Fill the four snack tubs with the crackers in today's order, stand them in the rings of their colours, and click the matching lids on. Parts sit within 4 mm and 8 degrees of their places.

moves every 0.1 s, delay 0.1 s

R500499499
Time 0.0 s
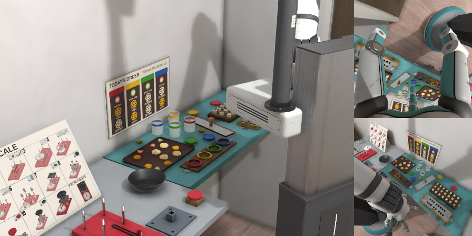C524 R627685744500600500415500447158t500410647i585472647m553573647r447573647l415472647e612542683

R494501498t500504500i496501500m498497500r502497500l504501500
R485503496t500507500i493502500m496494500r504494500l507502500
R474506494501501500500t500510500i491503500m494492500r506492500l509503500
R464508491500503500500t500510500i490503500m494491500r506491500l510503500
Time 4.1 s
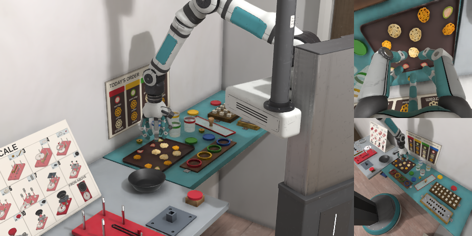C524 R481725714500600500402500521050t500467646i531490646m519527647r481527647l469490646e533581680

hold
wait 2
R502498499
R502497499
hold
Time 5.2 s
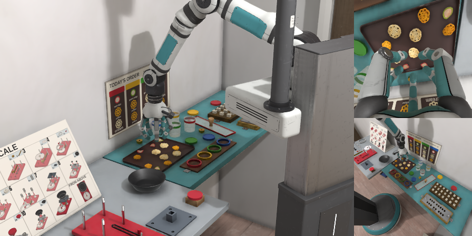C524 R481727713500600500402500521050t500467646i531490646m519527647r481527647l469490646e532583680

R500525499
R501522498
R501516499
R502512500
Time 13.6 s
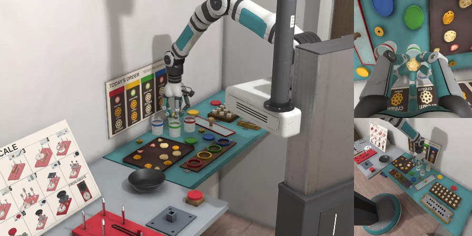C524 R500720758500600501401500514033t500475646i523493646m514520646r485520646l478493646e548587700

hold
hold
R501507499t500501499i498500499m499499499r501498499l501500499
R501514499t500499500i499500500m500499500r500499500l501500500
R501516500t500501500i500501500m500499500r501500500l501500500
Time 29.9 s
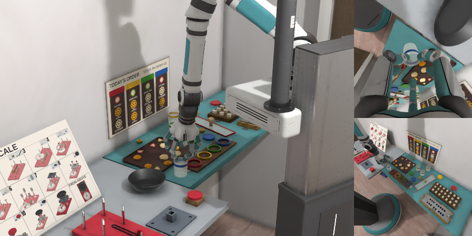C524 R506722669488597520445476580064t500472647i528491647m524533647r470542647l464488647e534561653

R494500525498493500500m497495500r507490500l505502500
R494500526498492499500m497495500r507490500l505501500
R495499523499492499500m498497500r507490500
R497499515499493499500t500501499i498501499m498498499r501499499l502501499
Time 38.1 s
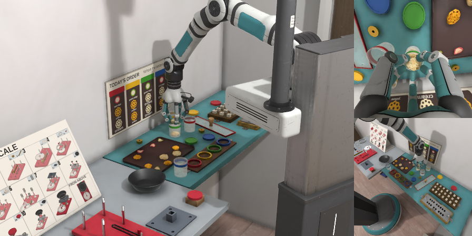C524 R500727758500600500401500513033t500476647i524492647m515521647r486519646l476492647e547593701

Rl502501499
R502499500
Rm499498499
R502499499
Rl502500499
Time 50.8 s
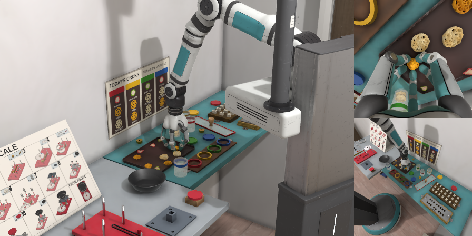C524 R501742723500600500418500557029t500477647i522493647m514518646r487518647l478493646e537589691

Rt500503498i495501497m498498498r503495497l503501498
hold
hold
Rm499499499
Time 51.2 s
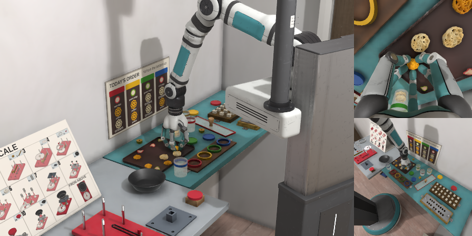C524 R501742723500600500418500557027t500478647i521493646m512517646r487518647l480493646e537589691

hold
R501496499
R501488499
R502477498500499500500
R502465493500496500500
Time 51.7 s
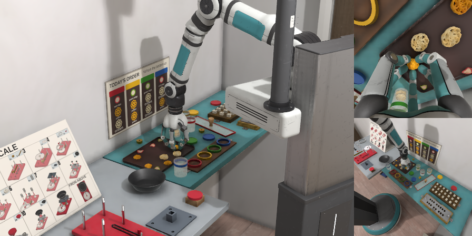C524 R501740723500600500418500557027t500478646i521493646m512517645r487518647l480493645e538587691

R503459484500493500500
R504464470500490500500
R505474457499488500500
R505485450499487500500
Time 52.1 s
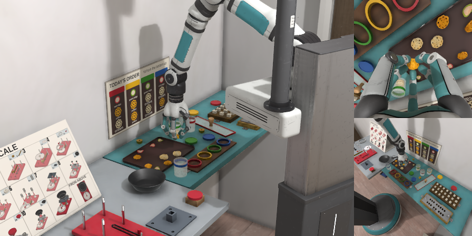C524 R502725715500600501412500548027t500478646i521493646m512517645r487518647l480493645e541573684

R506493448500487500500
R507497447500487500500
R506498447499488500500m500499500r504496498l501501500
R506497449499490500500
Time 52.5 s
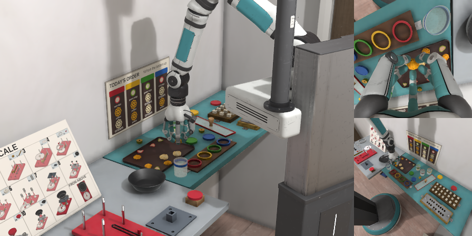C524 R504721690500600501404500528027t500478646i521493646m512517645r487518647l480493645e538563669

R506497454500492500500
R505498465500495500500
R503499477
R502499490
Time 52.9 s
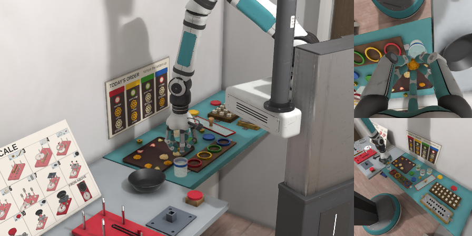C524 R506720672500600501402500518027t500478646i521493646m513517646r487518647l480494646e536561660

R502499497
hold
hold
hold
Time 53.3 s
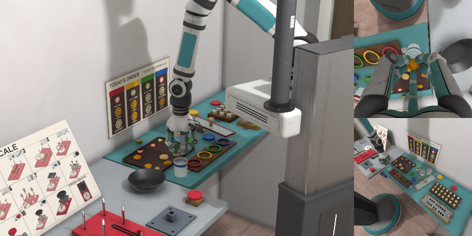C524 R506720670500600500402500518027t500478646i521493646m513517646r487518647l480494646e536560659

R501506499t500502499i497500499m499500500r503496498
R501514499t500501500i499500500r501499500l501500500
R501516499t500501500i499500500m500499500r500499500l501500500
R501513500t500501500i499500500m500499500r500499500l500500499
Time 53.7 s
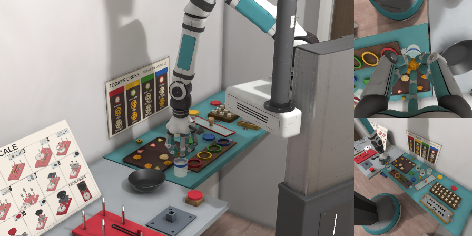C524 R506723670500600500402500518028t500478647i521493647m513517646r487518647l480494646e534563660

R501507500t500501500r500499500l500500499
hold
Ri499500499r501499499l500500501
Rt500501499
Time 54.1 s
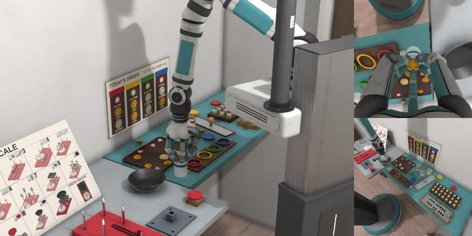C524 R506727670500600500402500518028t500478647i522493647m513517646r487519648l480494645e532566661

Rt500500499i500500499m500501499r501500499l499500500
Rt500496499i503499499m503504500r498503499l496499500
Rt500491499i508497499m506508500r495507499l492498500
Ri508497500m505507501
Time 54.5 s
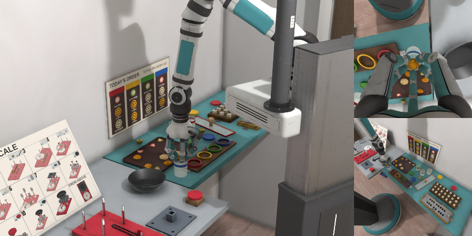C524 R506727670500600500402500518030t500477646i522493646m513518646r487519647l479493646e532566661

Rt500495500i505498500r497504500l495498500
Ri502499501
Rm500501500l499499500
hold
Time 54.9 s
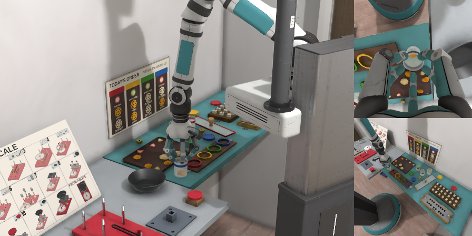C524 R506727670500600500402500518045t500469646i529490647m518525646r483525646l472491646e532566661

hold
R499492504t500501500
R496486510500501500500
R490487522500506500500
R483491533500510500500
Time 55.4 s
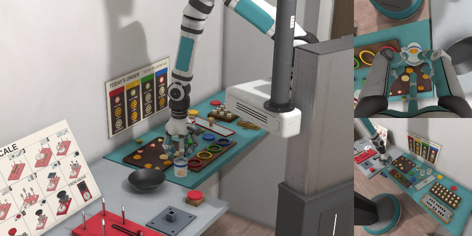C524 R504723673500600500402500520045t500470646i529490647m518525646r483525646l472491646e534564661

R479495541500512500500
R478498543500512500500
R479500542500512501500
R482502537500511501500
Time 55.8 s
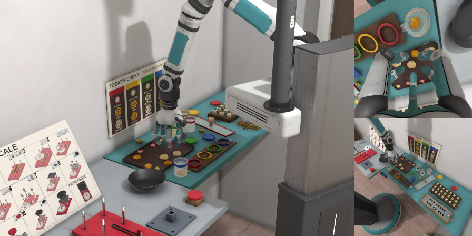C524 R495722691500600500407501537045t500470646i529490647m518525646r483525646l472491646e535567669

R487505526500507500500
R493507515
R498504507
R500501502
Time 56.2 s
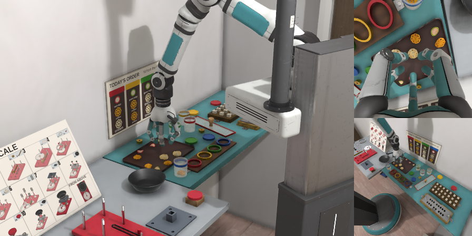C524 R489725702500600499411501545045t500470646i529490647m518525646r483525646l472491646e534574675

hold
hold
hold
R502506500
R502514500
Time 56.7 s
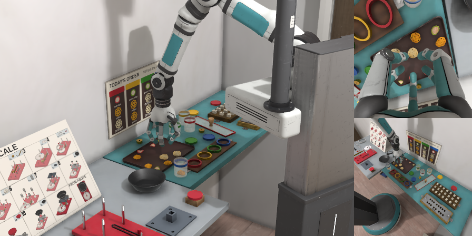C524 R489725702500600500410500545045t500470646i529490647m518525646r483525646l472491646e534575676

R502523500
R501527499
R501524499
R501517500
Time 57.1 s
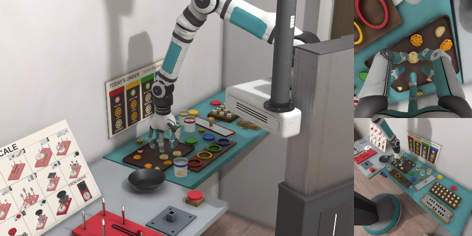C524 R489736702501600499410501545045t500470646i529490647m518525646r483525646l472491646e530584678

R502512500
R501509500
R501505500
hold
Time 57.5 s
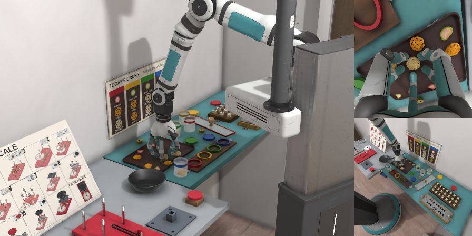C524 R489741702500600500410500545045t500470646i529490647m518525646r483525646l472491646e529588679

hold
Ri498501500m499499500r500499500l501500500
Rt500504500i495502500m497496500r502496500l504501500
hold
Ri495502500m497496500r502496500
Rt500504500i495502500m497496500r503496500l504502500
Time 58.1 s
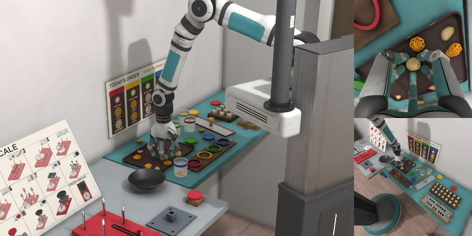C524 R489741702500600500410500545039t500473646i526492647m516522647r484522646l474491646e529588679

Rt500504500
Rt500500501i499500499m499499500r501500500l500501500
Rt500502498i495502497m497496497r503496497l503501498
Rt500502498
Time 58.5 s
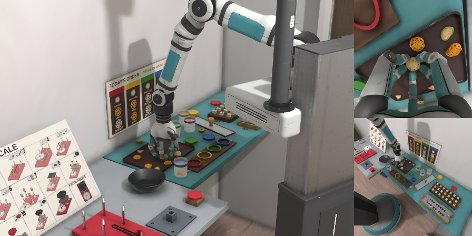C524 R489741702500600500410500545034t500475647i523493647m514520647r485521647l477493646e529588679

Rm498497498r503497498
Ri496501499l501500500
hold
hold
R501489499
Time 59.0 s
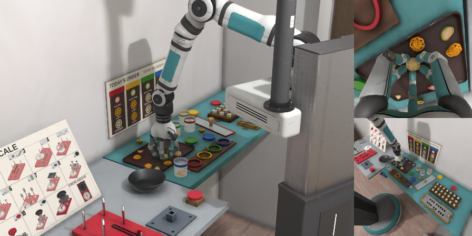C524 R489741702500600500410500545033t500475646i522493647m514519646r485520646l478493646e529588679

R502478498
R504466494501497501500
R508459487500494500500
R514463475500492500500
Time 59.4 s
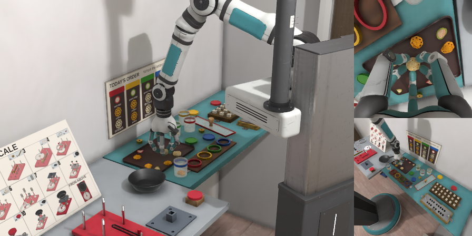C524 R490731700499600500409499542033t500475646i522493647m514519646r485520646l478493646e533575675

R520474464500490500500
R523486457500488500500
R524496455500489500500
R523504457499491499500
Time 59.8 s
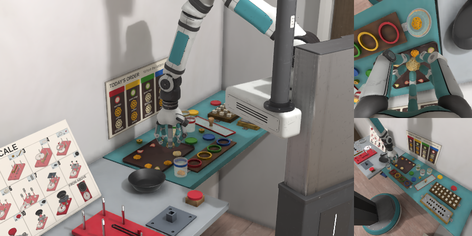C524 R497721686499600501404499529033t500475646i522493647m514519646r485520646l478493646e536566668

R520508463499493499500
R514511477500496500500
R508512489
R503508496
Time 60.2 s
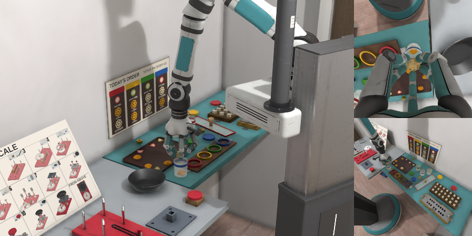C524 R506725671500600501402500518033t500475646i522493647m514519646r485520646l478493646e533565661

hold
R501499500
hold
Rt500502499i497500498m499499499r502498499
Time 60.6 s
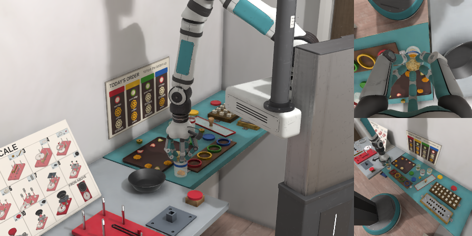C524 R506727670500600500402500519033t500475646i522493647m514519646r485520646l478493646e532566661

Rt500501500i499500500m500499500r501499500l501500500
Rt500501500i500500501m500499500r501500500l500500501
Rt500501500i500501500m500499500r501500500l500500499
Rt500501500i499500500m499500500r500500499l500500499
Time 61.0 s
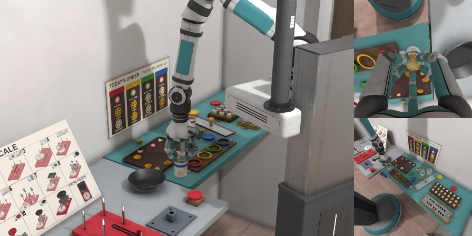C524 R506727670500600500402500519034t500474646i523492647m515520646r485520646l478493646e532566661

Rl500500499
hold
Ri499500499m499499499r501499500
Rt500498499i501500499m501501499r499501500l498499500
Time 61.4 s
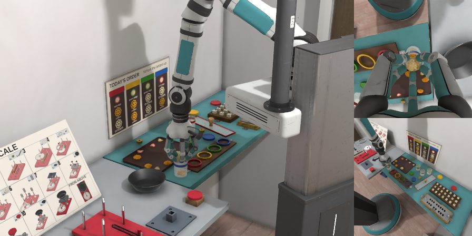C524 R506727670500600500402500519035t500474647i523492647m514520647r484521646l477493645e532566661

Rt500494499i505498499m503504499r497504500l495498500
Rt500490499i510497499m506508500r496507500l492497501
Rt500493500i508497500m505506500
Rt500498501m503504501r498503501
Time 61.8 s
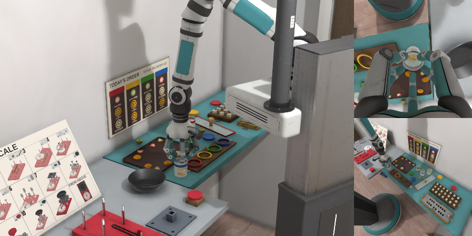C524 R506727670500600500402500519049t500466646i530490646m519526646r481526646l471490646e532566661

Ri501500501
hold
Rl499500500
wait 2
R501492505t500503500i497501500m498498500r502498500l502501501
R500486513500499500500t500501500i497501499m499498500r502498499l501500500
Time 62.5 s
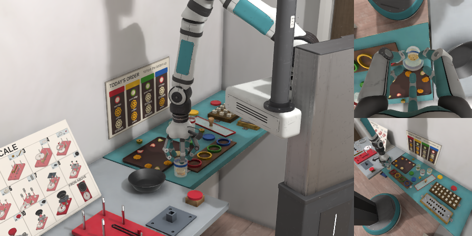C524 R506727670500600500402500519051t500467647i531490647m520527647r480527647l469490646e532566661

R499487529500496500500t500504499i494502498m497496499r504496498l504501499
R497491543500493500500t500502500i498501500m499498500r502498500l502501500
R496495550500491500500t500502499i497501499m498498499r502498499l503501499
R496498552500491500500t500502499i497501499m498497499r502497499l504501499
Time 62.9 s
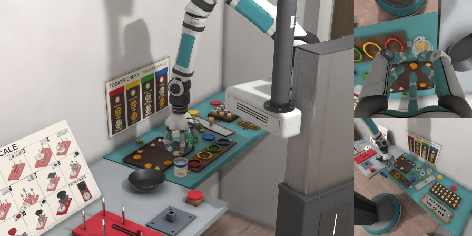C524 R505722682500600500401500513043t500470646i527491646m518524646r483524646l472491646e537564667

R497501551500491500500t500500501i499500500m500499500r500499500l501500500
R497502546500491500500t500502499i497501499m498497499r502498499l503501499
R498505533t500502500
R499507520t500499500i502499501m501501501r499502501l498500501
